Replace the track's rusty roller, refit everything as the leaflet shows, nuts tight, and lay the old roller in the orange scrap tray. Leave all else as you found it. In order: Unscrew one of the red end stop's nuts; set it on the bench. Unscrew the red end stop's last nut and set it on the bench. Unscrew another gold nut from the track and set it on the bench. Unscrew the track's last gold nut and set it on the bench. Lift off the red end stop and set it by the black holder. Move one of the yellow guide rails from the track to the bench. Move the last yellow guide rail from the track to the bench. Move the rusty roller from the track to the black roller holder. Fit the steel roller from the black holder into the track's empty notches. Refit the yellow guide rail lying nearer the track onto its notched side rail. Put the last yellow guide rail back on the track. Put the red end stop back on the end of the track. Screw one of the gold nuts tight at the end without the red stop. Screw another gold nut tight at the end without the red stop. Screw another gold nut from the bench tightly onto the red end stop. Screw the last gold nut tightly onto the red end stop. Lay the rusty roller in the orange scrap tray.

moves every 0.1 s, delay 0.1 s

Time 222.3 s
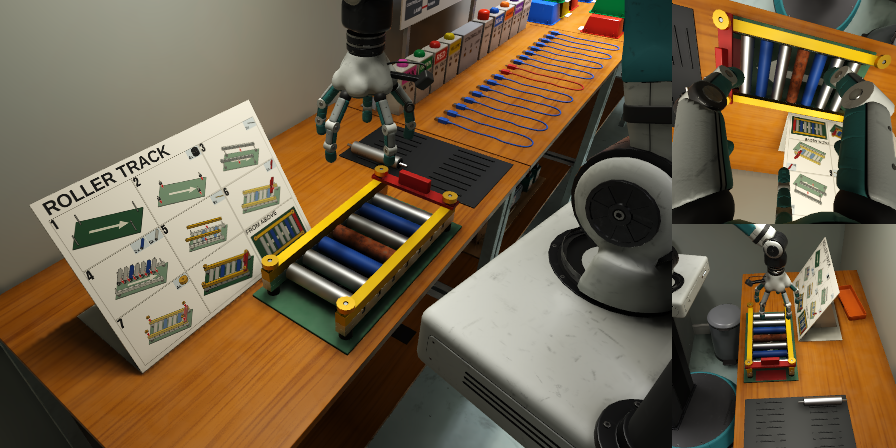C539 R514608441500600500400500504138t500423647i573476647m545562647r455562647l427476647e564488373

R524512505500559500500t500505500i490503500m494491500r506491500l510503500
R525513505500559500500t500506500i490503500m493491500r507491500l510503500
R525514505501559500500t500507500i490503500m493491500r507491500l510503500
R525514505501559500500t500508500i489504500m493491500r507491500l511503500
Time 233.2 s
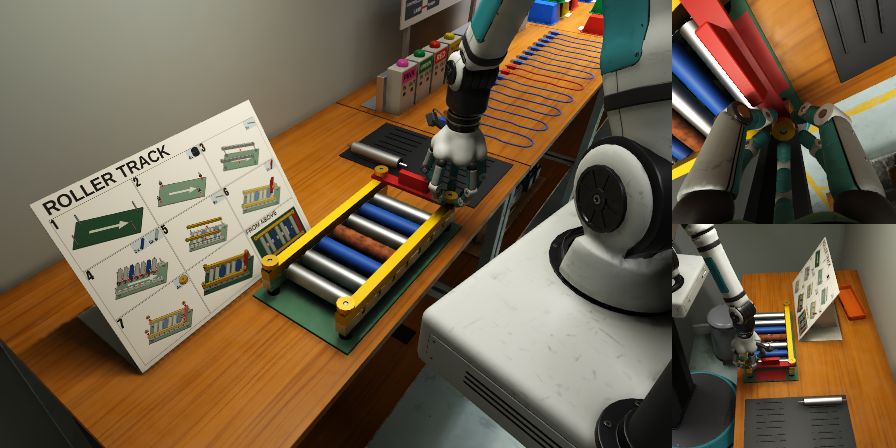C539 R557645452500600500573500431034t500476647i523493647m514520647r485520647l477493647e569497397

R500500499500536500500t500506500i495502500m496495500r504495500l506502500
R501500499500515500500t500506500i495502500m496495500r504495500l506502500
Rt500501499i499500499m499498499r503495499l501500499
Rt500503499i496501498m497496498r502497498l505501498
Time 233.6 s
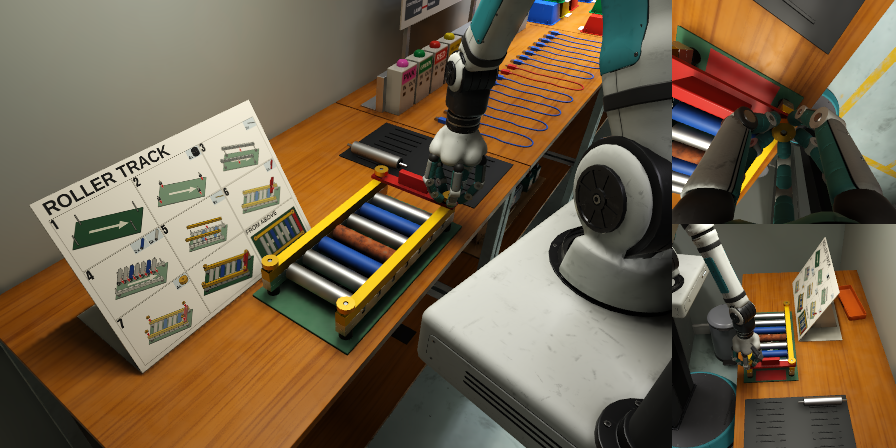C539 R557645452500600500547500412025t500479648i520493648m512516648r488517648l480494648e569497397

R501500499500498500500t500507496i490503495m493491494r506492495l511502494
R501500499500482500500t500512494i485506492m490487492r509489492l516504492
R501500499500461500500t500513493i484506491m489486490r510487491l517505490
R501499499500449500500t500512494l517505491
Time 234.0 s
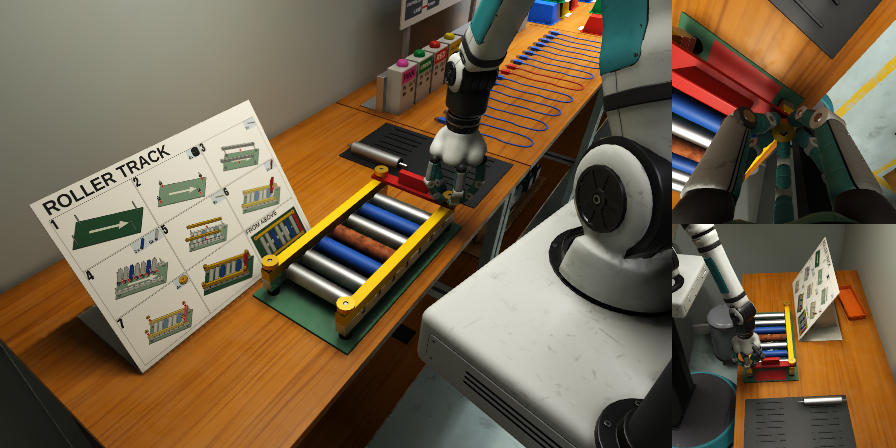C539 R557645452500600500570500428023t500480647i520494647m511515647r488515647l481494647e569498397

R501499499500446500500i484504492m490487491
R501499499501446500500
R501499499500446500500r510489492
R501499499500446500500
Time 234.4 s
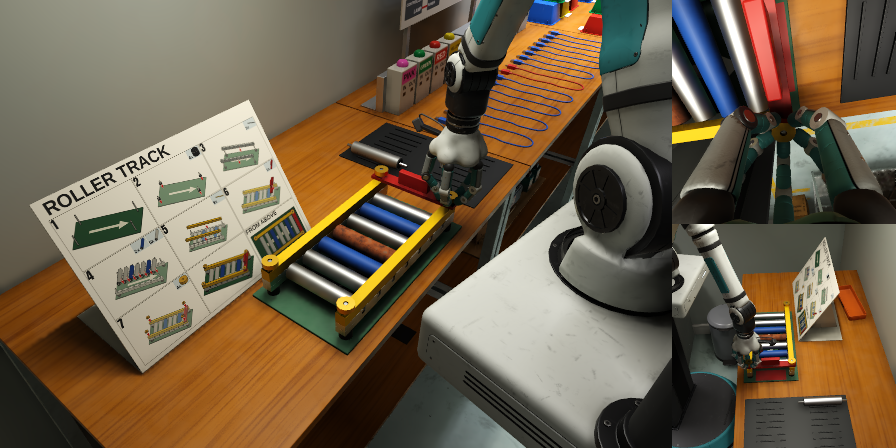C539 R557645452500600500600500500023t500480647i520494647m511515647r488515646l481494647e569497397

R501499499500446500500
R501499499500446500500
R501499499500446500500
R501499499500446500500
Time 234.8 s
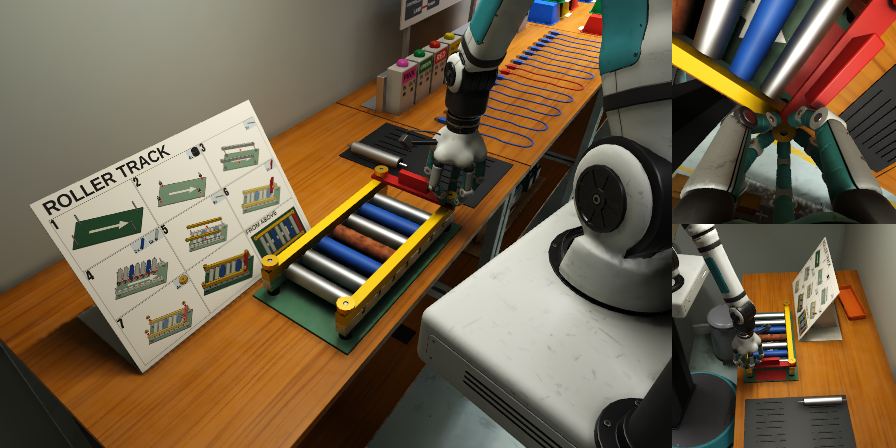C539 R557645452500600500570500571023t500480647i520494647m511515647r489515646l481495647e569497397

R501499499500446500500i483503492l516504492
R501499499499445500500
R501499499499445500500
R501499498500446500500
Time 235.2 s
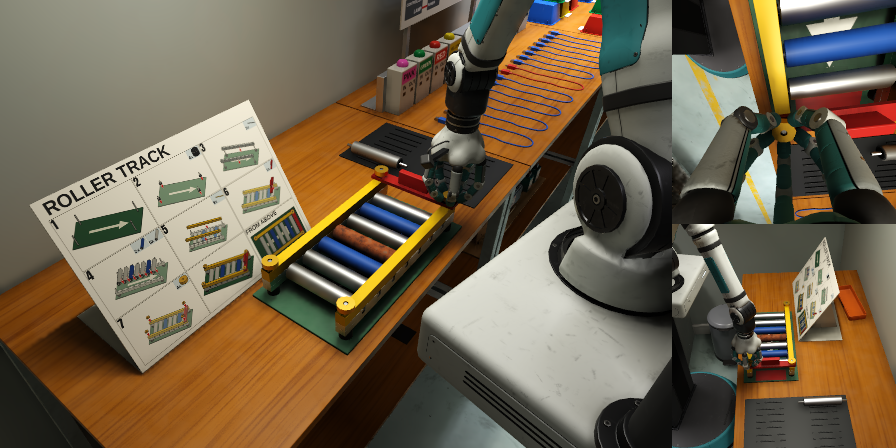C539 R557645452500600500497500600023t500480647i519494647m511515647r489515647l481495647e569497397

R501499498500446500500
R501499498500446500500
R501499499500446500500
R501499499500446500500
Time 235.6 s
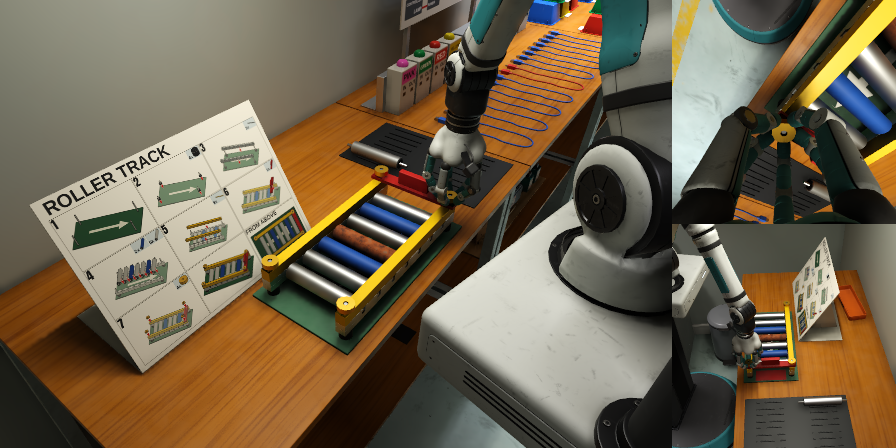C539 R557645452500600500426500567023t500481647i519494647m511516647r488516647l481495647e569497397

R501499499500446500500
R501499499500446500500
R502499499500446500500
R501499499500446500500
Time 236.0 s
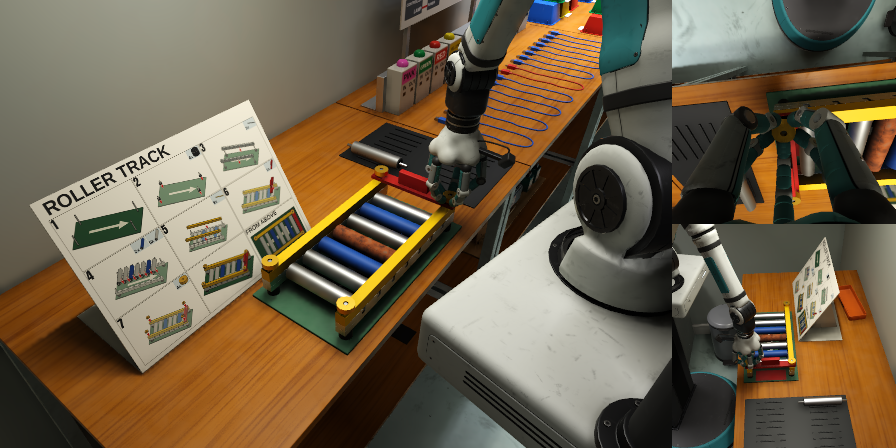C539 R557645452500600500400500494023t500481647i519494647m511516647r488516647l481495647e569497397

R501499499500446500500
R501499499500446500500i484502491m491486491r511488491l517503491
R501499499500446500500
R501499499500446500500t500506497i491501496m495492496r507493496l510502496
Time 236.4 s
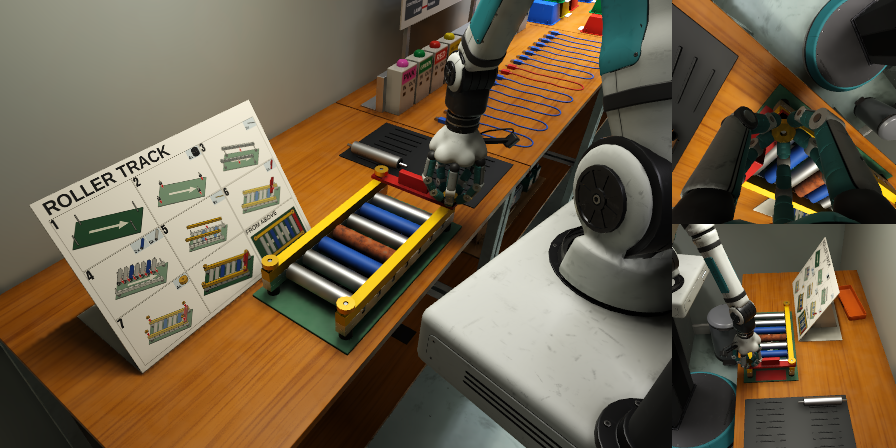C539 R557645452500600500443500418023t500481647i519494647m511515647r488515647l481495647e569497397

R501499499500446500500t500501500i499500500m499499500r500499500l501500500
R501499499500452500500t500499500i501500500m500501500r499501500l499500500
R501499499500472500500
Rt500500499i500500499m501501499r500501499l499500499
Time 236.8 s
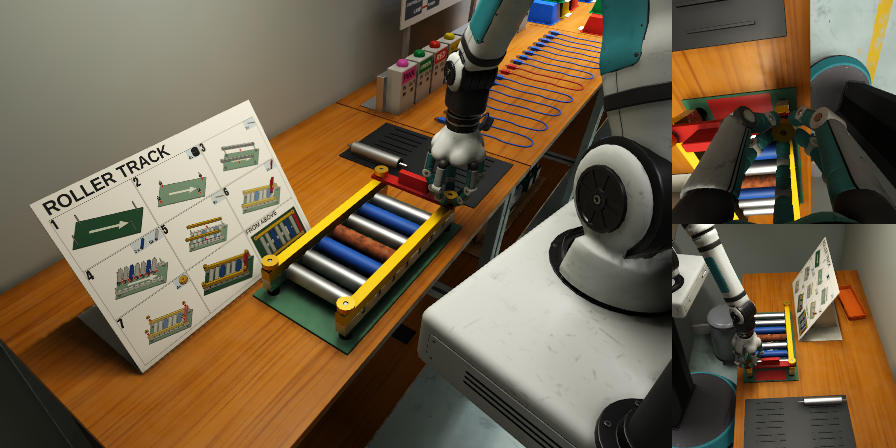C539 R557645452500600500493500400027t500478647i521494647m512517647r486517647l479494648e569497397

Rt500499499i501500499
Rt500496500i504498500m503504500r498504500l496499500
Rt500494500i505498500m504505500r497505500l495498500
R501499499500505501500t500496500i503498500m503504500r498504500l497498500
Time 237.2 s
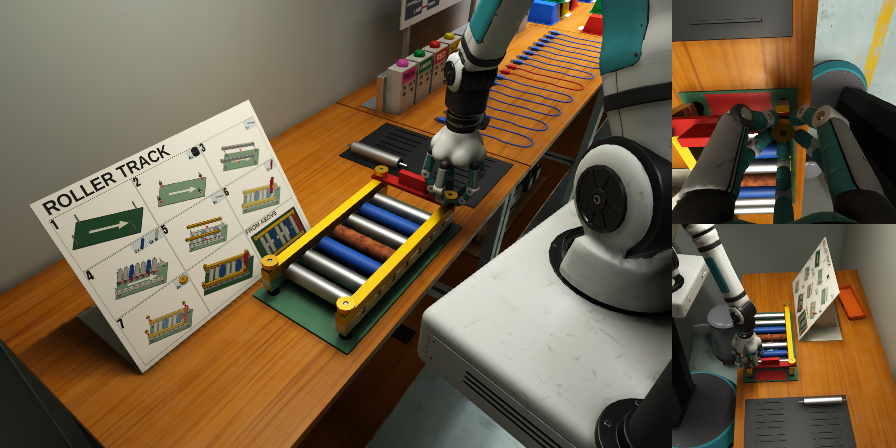C539 R557645452500600500493500400033t500475647i524492647m514520647r485519647l476493647e569497397

R501499500500524500500t500499500
R501499500500544500500
R501499501501553500500
R501498501500555500500l498495501
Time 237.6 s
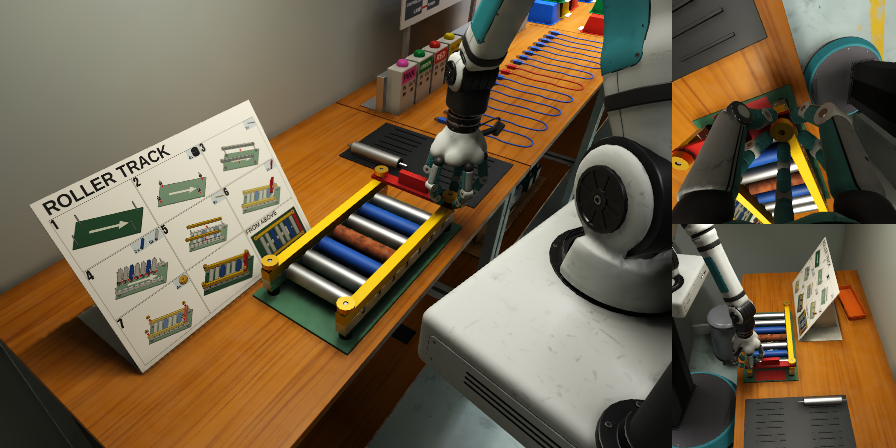C539 R557644452500600500444500417037t500474647i525491647m515522647r484521647l477494646e569497396

R500498500500554500500
R500497500500554500500m500499500l499499500
R501497499500554500500l500501500
R501498499500554500500
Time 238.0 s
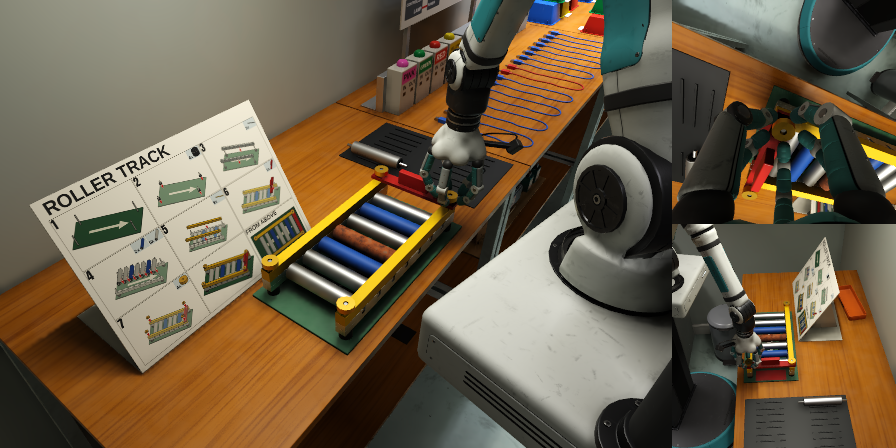C539 R557644452500600500401500483036t500474647i525491647m515521647r486522646l475491647e569497396

R501499500500554500500
R500500500500554500500r498500501
R500500500500554500500
R501500499500554500500
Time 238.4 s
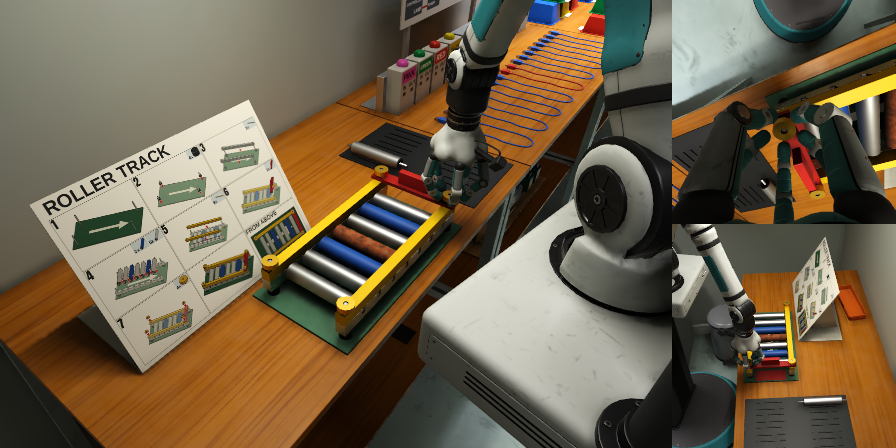C539 R557644452500600500419500559036t500474647i525491647m515521647r484521647l475492647e569497396

R501499499500554500500
R501499499500554500500
R501499499500554500500
R501499500500554501500m500502500
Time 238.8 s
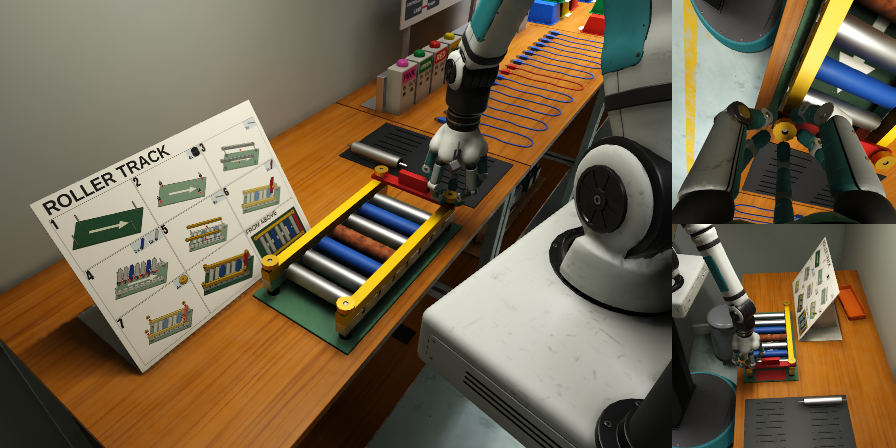C539 R557644452500600500486500599036t500474647i525491647m515519646r484521647l475492647e569497396

R500500500500554501500m500502500
R501500500500554500500
R501499499500554500500
R501499499500554500500
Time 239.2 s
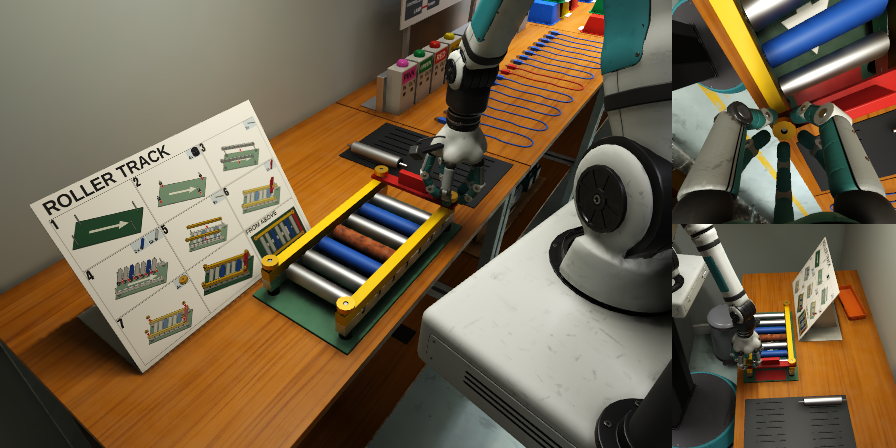C539 R557644452500600500569500573037t500474647i524491647m515521646r484521647l475492647e569497396

R501499499500554500500
R500499500500554500500i502502501
R500500500500554500500
R501500499500554500500
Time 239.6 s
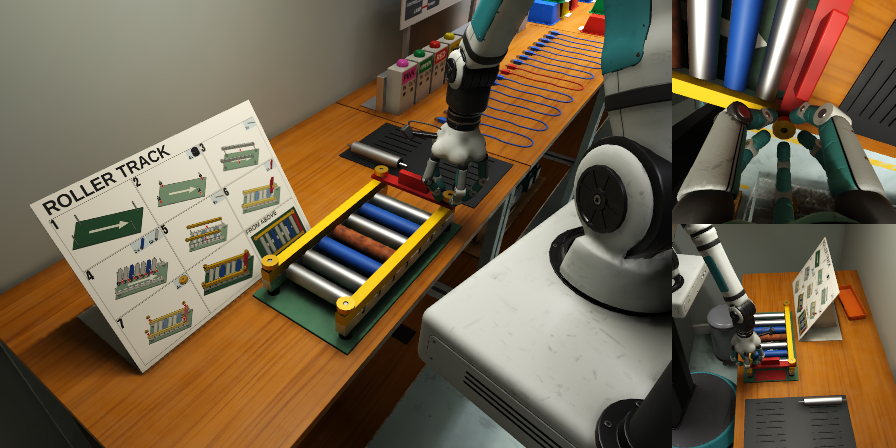C539 R557644452500600500599500511037t500474647i525492647m515521646r484521647l475492647e569497396

R501500499500554500500
R501500499500554500500t500501500i498500500m500499500r501499500l501500500
R501501499500554500500t500505500i495501500m498497500r503496500l505501500
R501502499500554500500t500506500i494501500m497496501r504496500l505502500
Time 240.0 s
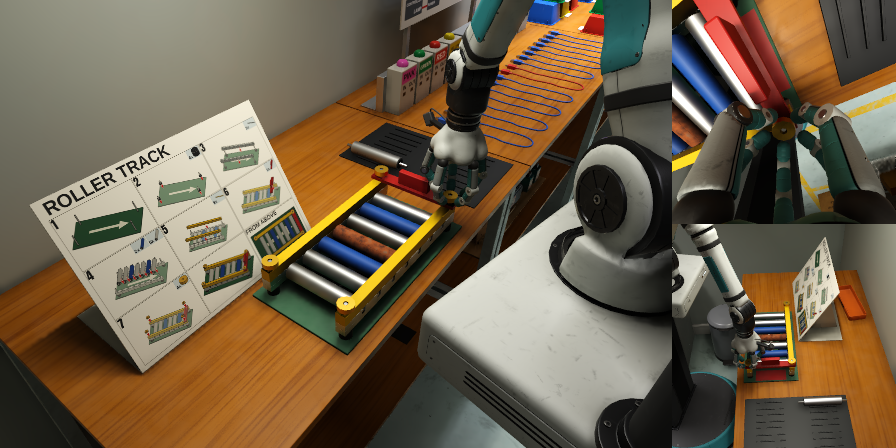C539 R557644452500600500577500436034t500475647i524493647m515521647r485520647l476492647e569497396

R500501499500542500500t500506499i494502499m497496500r504495499l505502499
R500500499500521500500t500504500i494502500m497495500r504495500l506502500
Rt500500499i498501499m496495499l501500499
Rt500503498i495502497m497496498r502497498l504501498
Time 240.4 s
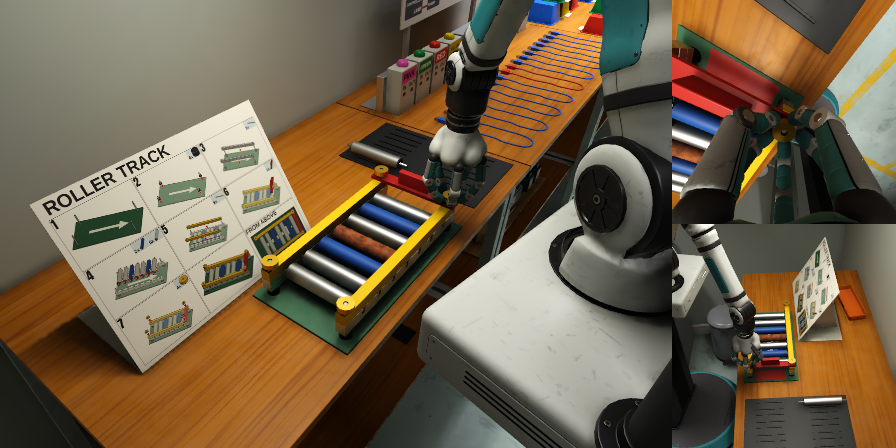C539 R557645452500600500547500412026t500478647i520493648m512517648r489516648l479494647e569497397

Rt500508496i489504494m494492495r505493495l510502495
R501500500500488500500t500512495i484506491m491489492r508489492l515504492
R501499500500467500500t500512494i484506491m491488491r509488491l516504491
R501499499501452500500
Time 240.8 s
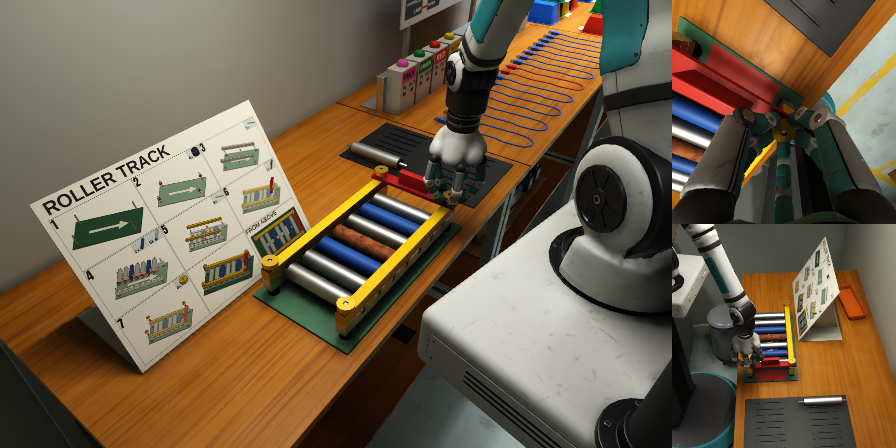C539 R557645452500600499565500424023t500480646i519495647m511516646r488515646l480494647e569497397

R501499499501447500500i484503492
R501498499500446500500
R501498499500445500500i484502492m492488493
R501498499500446500500
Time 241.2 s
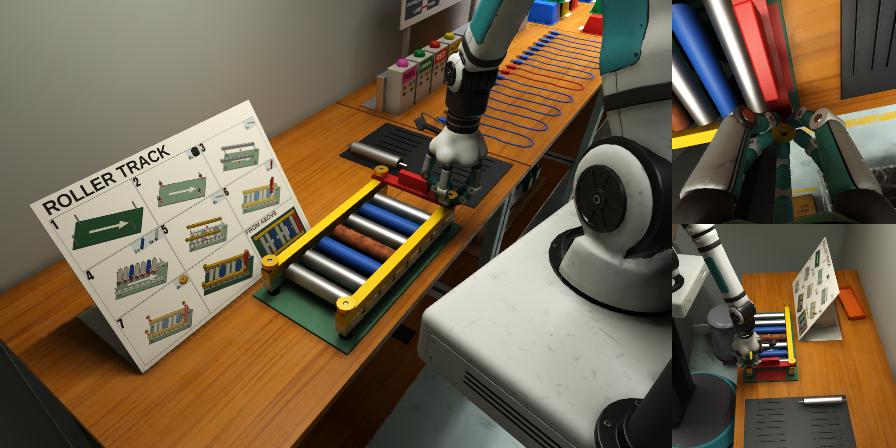C539 R557645452500600500600500494023t500480646i519495647m511516646r488514646l481494646e569497397

R501498499500446500500r510490492
R501498499500446500500
R501498499500446500500
R501498499500446500500
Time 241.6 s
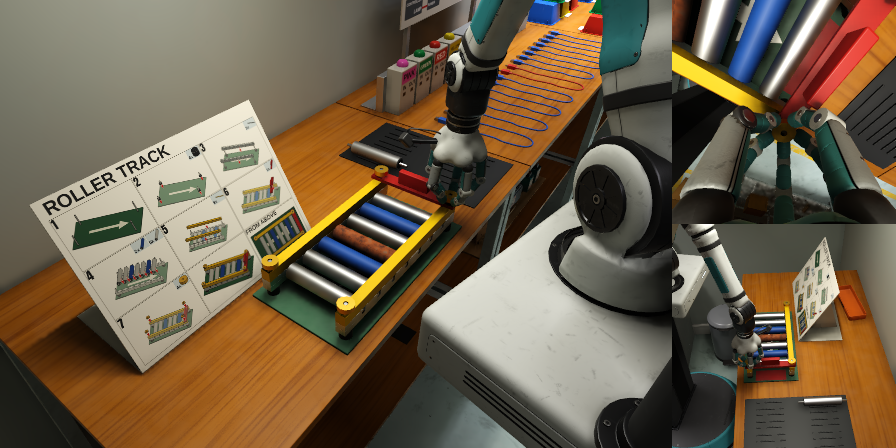C539 R557645452500600500574500567023t500480646i519494647m512516646r489515646l481494646e569497397

R501498499500446500500i483502491l514504492
R501498499500446500500
R501498499500446500500
R501498499500446500500
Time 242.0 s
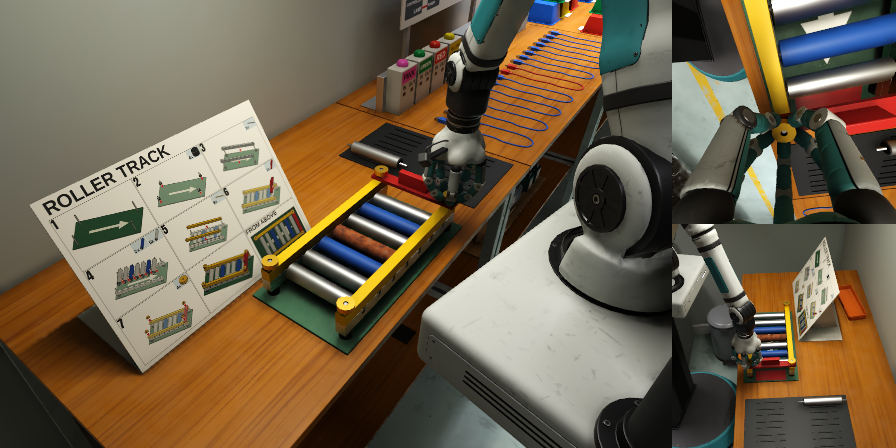C539 R557645452500600500503500600023t500480646i519494647m512516646r489515646l481495646e569497397

R501498499500446500500
R501498498500445500500
R501498498500445499500
R501498499500446499500
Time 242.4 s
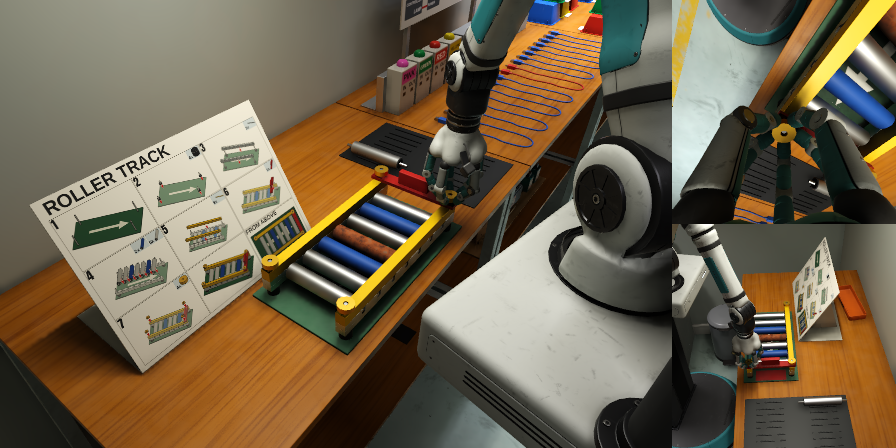C539 R557645452500600500423500564023t500481646i519494647m511516647r489515646l481495646e569497397

R501498499500446500500
R501498499500446500500t500510495i483501491m492487492r510489492
R501498499500446500500
R501498499500446500500
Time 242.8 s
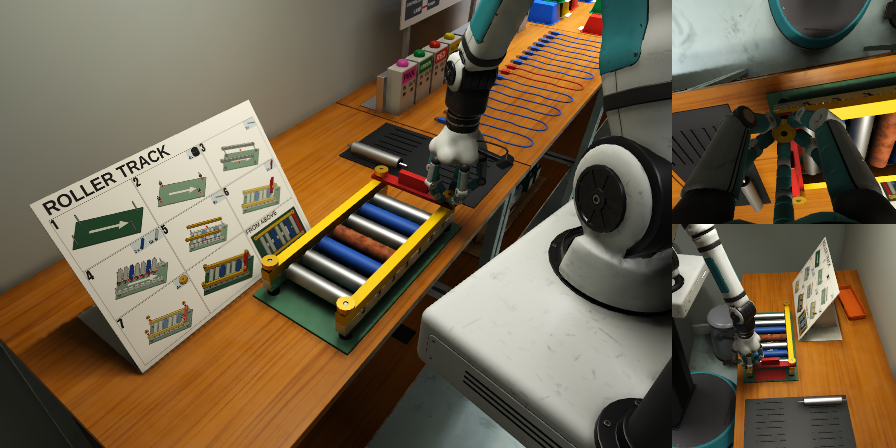C539 R557645452500600500400500500023t500480646i519494647m512516646r489515646l480495646e569497397

R502498499500446500500
R502498499500446500500
R501498499500446500500
R501498499500446500500t500507497i488501494m494491495r507492495l511502495
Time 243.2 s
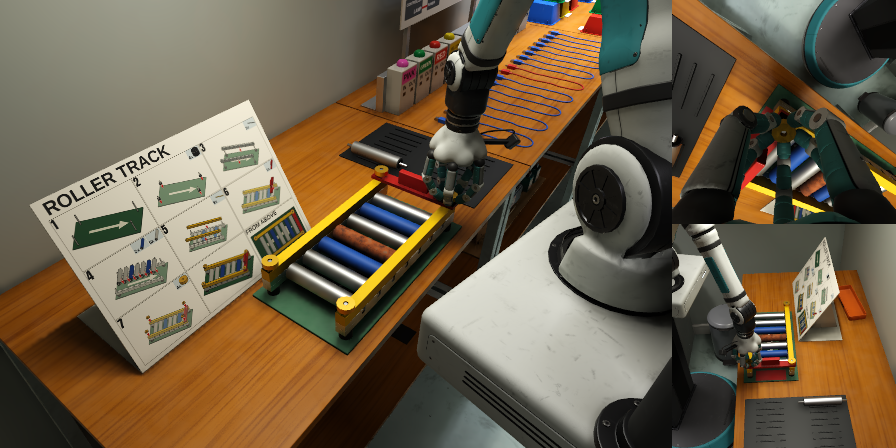C539 R557645452500600500430500428023t500480646i519494647m512516646r489515646l480495646e569497397

R502498499500446500500t500502499i496500499m498497499r502498499l503501499
R501498499500448500500t500500499i501500500m500501500r500501500l499500500
R501499499500465500500t500499500m501501500r500501500
Ri501500499l500500499
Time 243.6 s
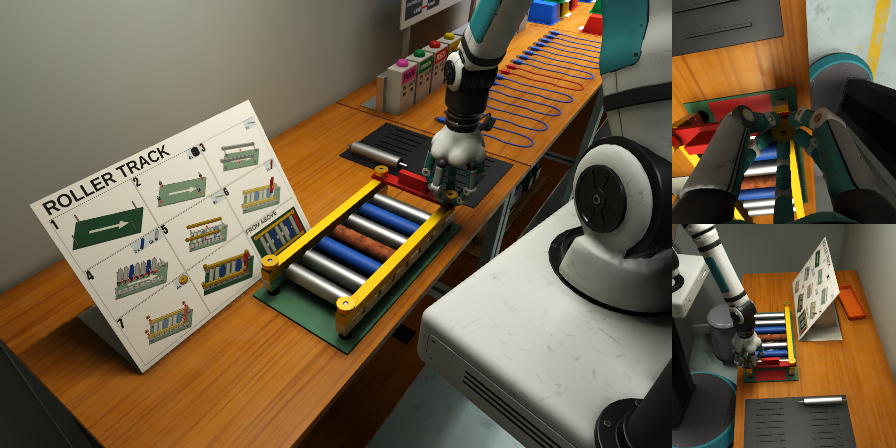C539 R557644452500600500492500400026t500479646i520494647m512517647r487516647l479494647e569497397

Rt500499500m501501500r500501500l499500500
Rt500497500i503498500m502503500r499503500l497499500
Rt500496499i503498500m503503500r498504499l496499499
R501499499500501501500t500498499l498499499
R501499499500518501500t500499500i502499500m502502500l499499500
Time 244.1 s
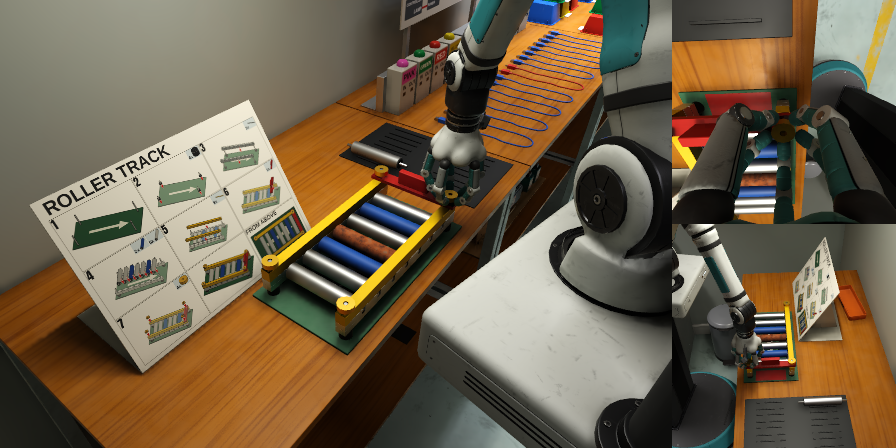C539 R557644452500600500493500400034t500475646i523493647m515520647r486520646l476493646e569497397

R501499499500539500500t500499501r499501501
R501498500501551499500
R500498501500554500500l498496501
R500498501500555500500
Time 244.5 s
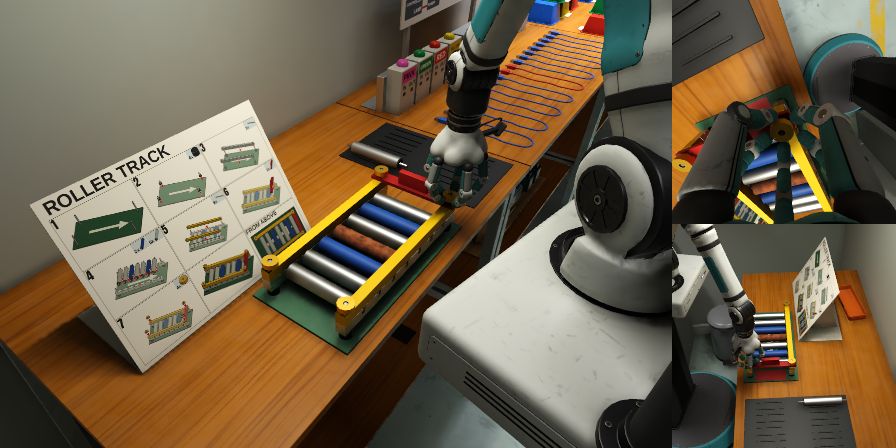C539 R557644452500600500440500420036t500474647i524492647m515521647r485521647l476494646e569497396

R501497500500554500500
R501497499500554500500
R501498499500554500500
R501499499500554500500
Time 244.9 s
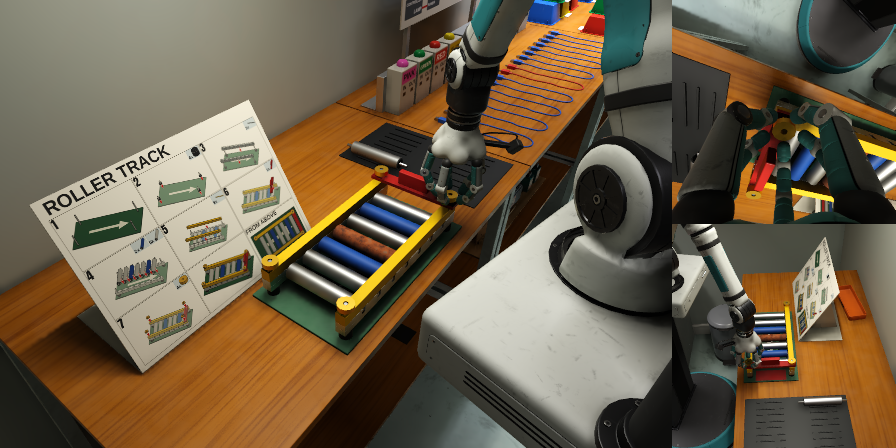C539 R557643452500600500401500487036t500474647i524492647m516521647r485521647l475492646e569497396

R500499500500554500500r499501500
R500500499500554500500
R501500499500554500500
R501499499500554500500
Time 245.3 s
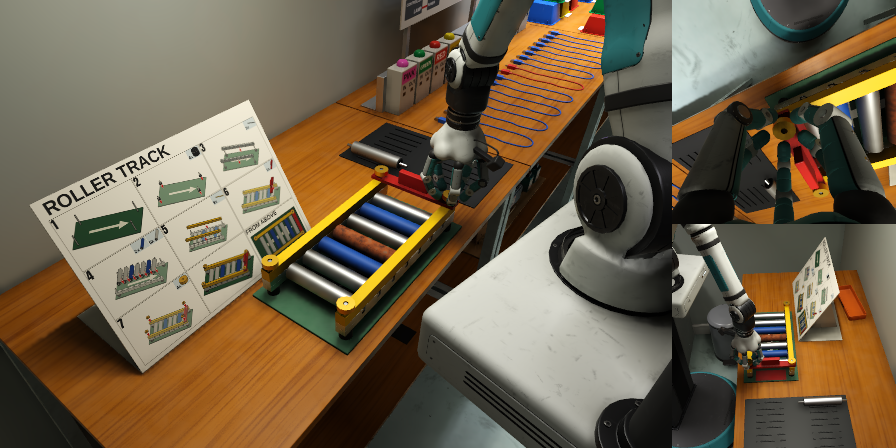C539 R557643452500600500422500562036t500474647i524492647m516521647r485521647l475492646e569497396

R501499500500554500500
R501499499500554500500
R501499500500554501500
R500500500500554500500
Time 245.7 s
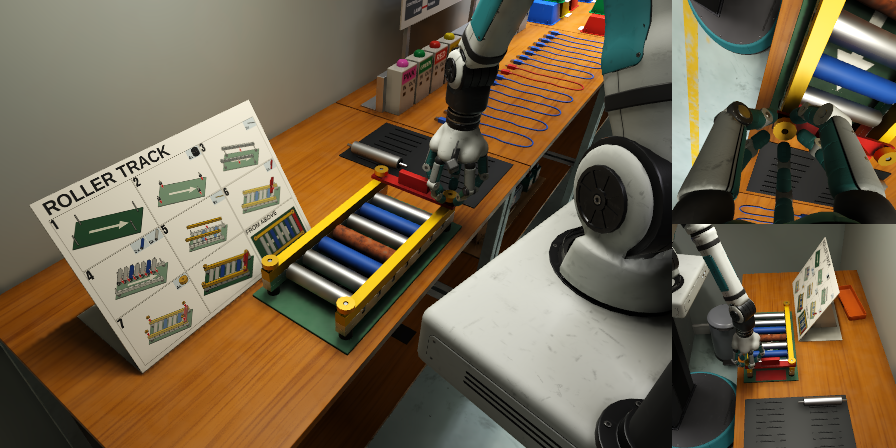C539 R557643452500600500490500600036t500474647i524492647m515520646r485521647l475492646e569497395

R501500499500554500500
R501499499500554500500
R501499499500554500500
R500499499500554500500
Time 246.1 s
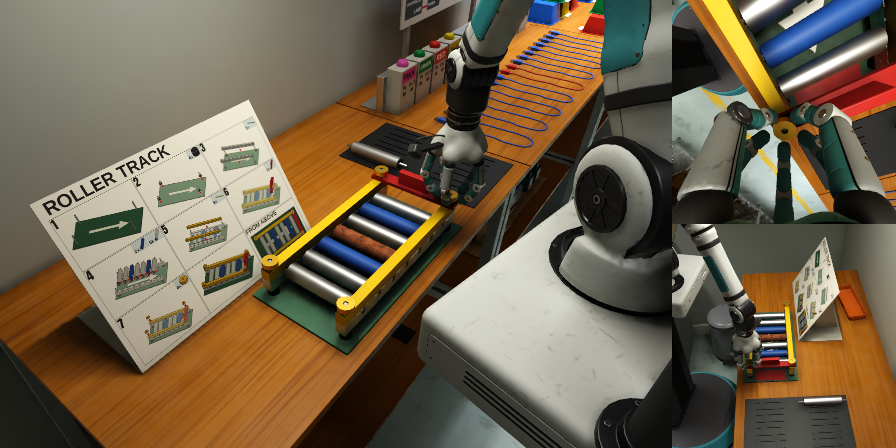C539 R557643452500600500565500576036t500474647i524492647m515521647r485521647l475492646e569497396

R500499499500554500500i501500500
R501499500501554500500
R501500500500554500500
R501500499500554500500
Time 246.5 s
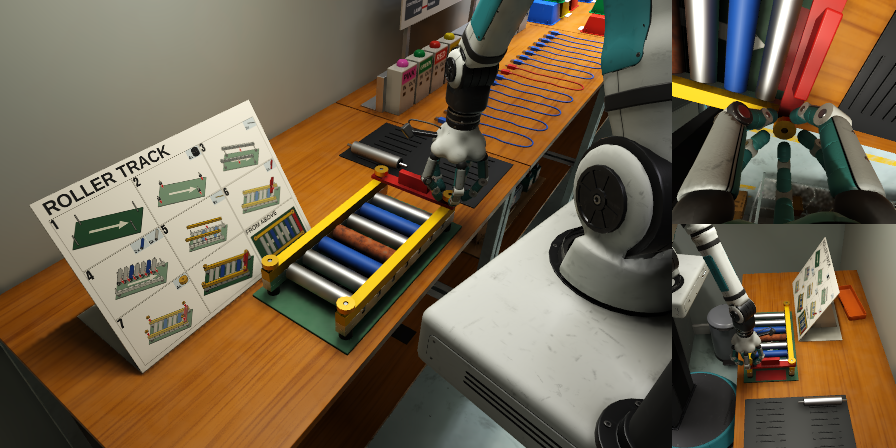C539 R557643452500600500600500507036t500474647i525492647m515521647r485521647l475492646e569497396

R501501499500554500500
R501501499500554500500t500504500i497501500m498498500r502497500l503501500
R501501499500554500500t500506500i495502500m497496500r503496500l504502500
R500501499500547500500r503496500l504502500
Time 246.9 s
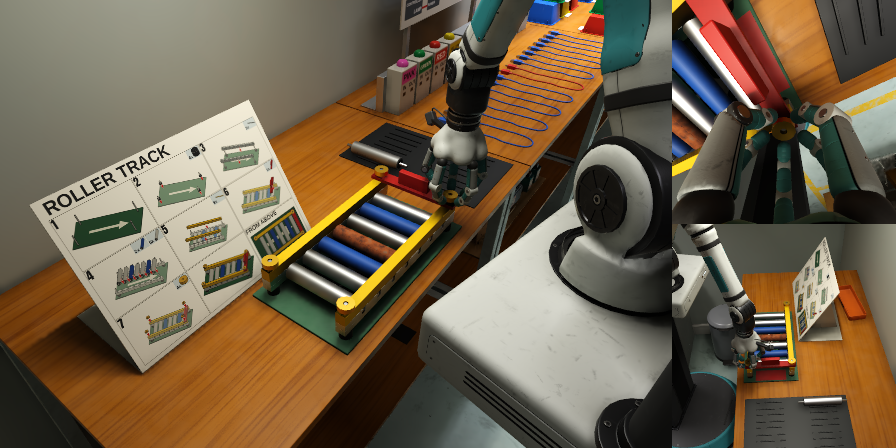C539 R557644452500600500567500426032t500477647i523493647m514520647r486519647l477492647e569497396

R500500499500527500500t500506500i495502500m497496500r503496500l505502500
R501500499500509500500t500500499i495502500m497496500r503496500l505501500
Ri499500500m499500500r503496500l505501500
Rt500504498i497501498m498497498r502497498l503501498
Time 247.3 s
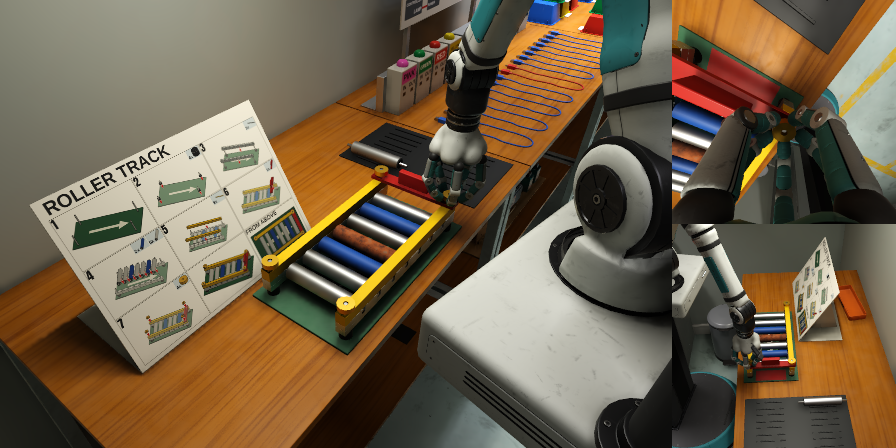C539 R557644452500600500547500412026t500479647i520494648m513517647r488516647l480494647e569497396

R501500499500493500500t500510496i491503495m495493495r505494495l508503495
R501500500500473500500t500514495i485505492m491488492r508490492l513505492
R501499499500455500500t500512495m492489493
R501499499501447500500m492488493r508489493l513505493
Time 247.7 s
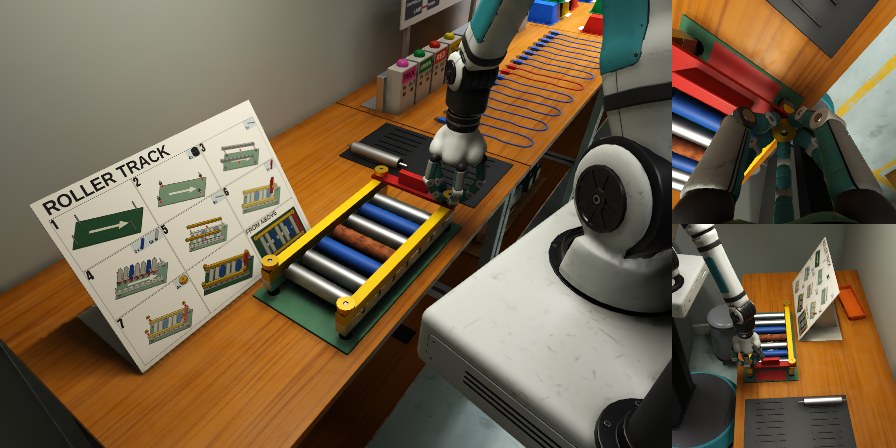C539 R557644452500600500575500434024t500481647i519495646m512517646r488516646l481493646e569497397

R501499499501446500500t500512494i485503492m491486492r509488492l514506492
R501499499500446500500
R501499499500446500500
R501499499500446500500
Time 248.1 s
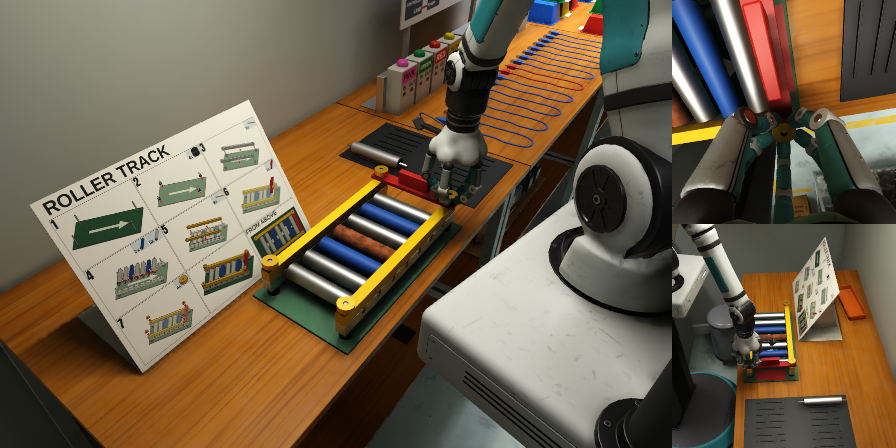C539 R557644452500600500600500498024t500481647i519495646m512516646r488515646l481494646e569497396

R501499499500446500500
R501499499500446500500
R501499499500446500500
R501499499500446500500
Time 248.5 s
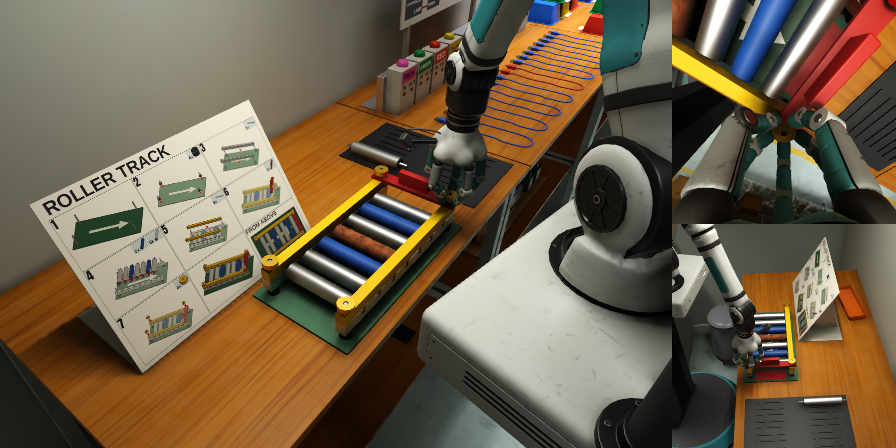C539 R557644452500600500571500570024t500481647i519495646m512516647r489516646l481494646e569497396

R501499499500446500500
R501499499500446500500i484502491r510488492
R501499499500446500500
R501499499500446500500
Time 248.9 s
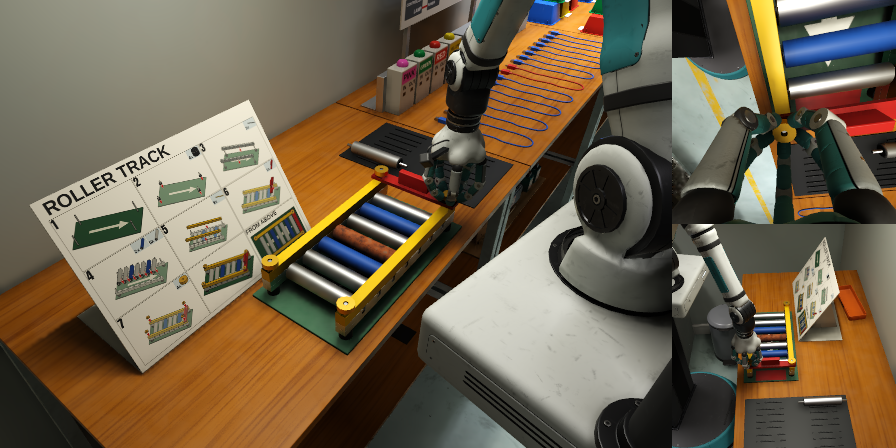C539 R557644452500600500489500599024t500481647i519495646m512517647r489516646l481494646e569497396

R501499499500446500500
R501499499500446500500
R501499499500446500500
R501499499500446500500
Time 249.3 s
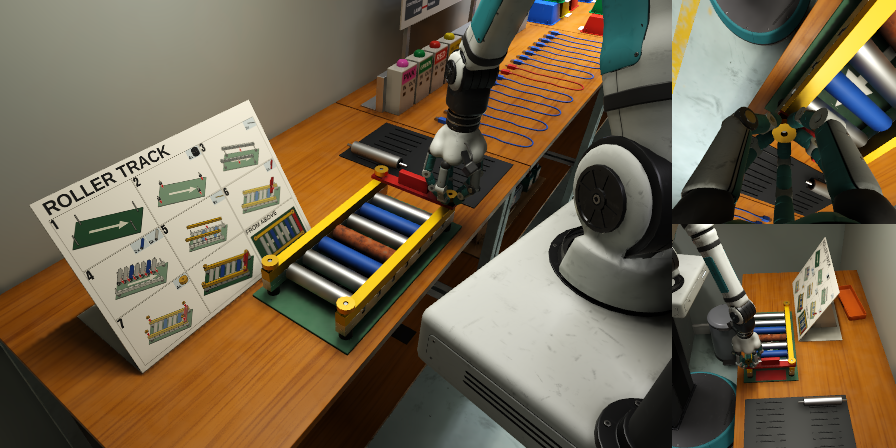C539 R557644452500600500428500569024t500481647i519495646m512517647r489516646l481494646e569497396

R501499499500445500500
R501498499500445500500
R501498499501446500500
R501499499501446500500i485501492m491486491l513507492
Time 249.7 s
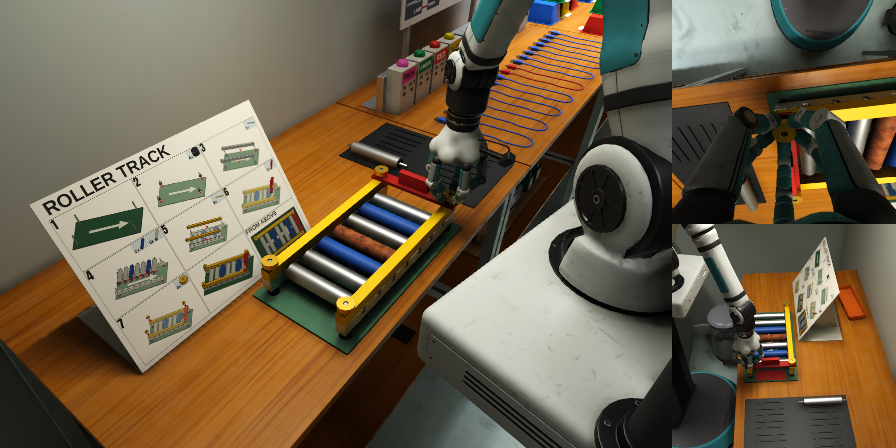C539 R557644452500600500400500496024t500481647i519495646m512517647r489516646l481494646e569497396

R501499499500446500500
R501499499500446500500
R501499499500446500500t500510495i487501494m492488493r508489493l512505494
R501498499500446500500t500504498i494501497m497495497r503495497l505502497
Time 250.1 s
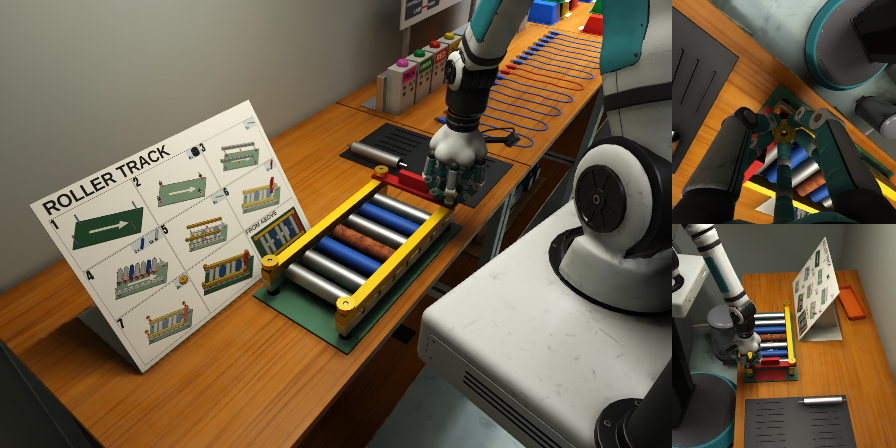C539 R557644452500600500433500425024t500481647i518494646m512516646r489516646l481494646e569497396

R501498499500446500500t500499500i501500500m500501500r500501500l500499500
R501499499500460500500r500501500
R501499499500481500500m501500500r500501500l500501500
Rt500499500i500499500m501500500l499501500
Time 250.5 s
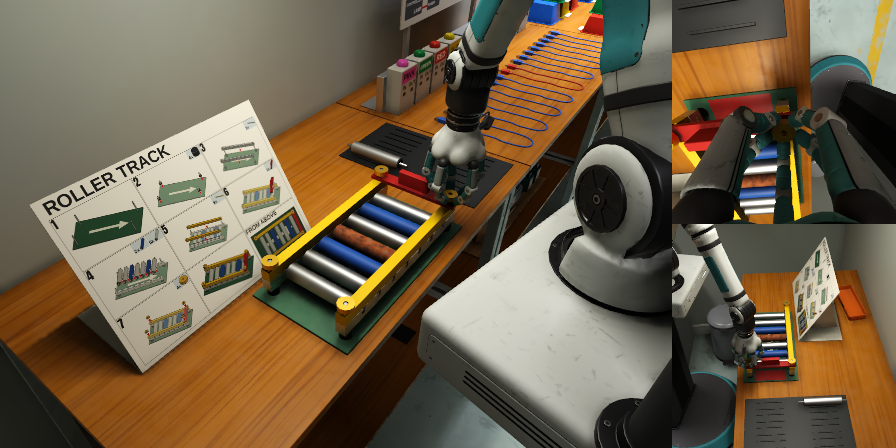C539 R557644452500600500492500400027t500479647i520494647m512518647r487517647l479492647e569497396

Rt500498500i502499500m502502500r499502500l498501500
Rt500494499i505497500m503504500r498504499l495500499
Rm502503500r497504500l495499499
R501499499500512500500t500497500i503499500r498503500
